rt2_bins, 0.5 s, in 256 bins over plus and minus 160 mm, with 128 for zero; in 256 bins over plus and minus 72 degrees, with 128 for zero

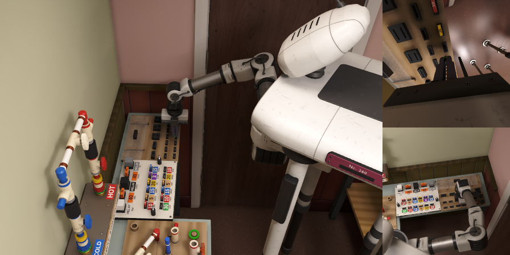R 711 -130 43, 0 0 -100, -84 -55 0, 4. Base. Camera -33 845 1156, 42 -62 -66, -82 -57 1

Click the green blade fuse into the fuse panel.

0 85 206 142 128 128 128 255 128 128 128
